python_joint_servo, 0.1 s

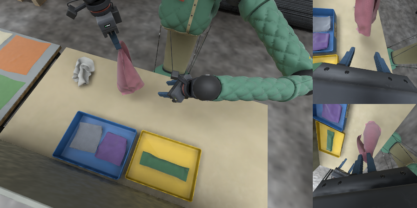R joints 95 50 -70 119 107 -99 -58, 639 -169 448, 0 17 -99, -77 -63 -11, 13. L joints 74 46 -70 114 112 -69 -44, 672 42 294, -19 -67 -72, -96 28 -1, 58. Torso joints 720. Base. Camera 988 83 847, -39 -9 -92, -31 95 4
right.servo_j([1.652, 0.881, -1.230, 2.073, 1.864, -1.730, -1.009])
right.gripper.move(0.013)
left.servo_j([1.289, 0.805, -1.217, 1.984, 1.949, -1.198, -0.767])
left.gripper.move(0.058)
torso.move(0.720)
base.move(0.000, 0.000, 0.000)

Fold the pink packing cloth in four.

right.servo_j([1.636, 0.881, -1.211, 2.073, 1.862, -1.734, -1.159])
right.gripper.move(0.007)
left.servo_j([1.289, 0.778, -1.214, 1.948, 1.975, -1.237, -0.826])
